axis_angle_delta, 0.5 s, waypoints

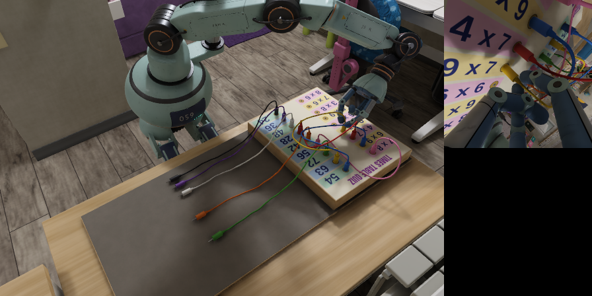R 492 288 84, 8 -76 -64, 4 -64 77, 19, tips 0 28 102, 10 5 147, -11 6 146. Base. Camera 948 -386 780, -61 34 -72, 54 84 -7

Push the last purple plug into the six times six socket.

position: -0.4 0.9 4.4; rotation: -0.08 0.84 0.53 1.8; gripper: 1.9; thumb: 0.0 0.0 0.0; index: 0.0 0.0 0.0; middle: 0.0 0.0 -0.1
base: 0.0 0.0 0.0
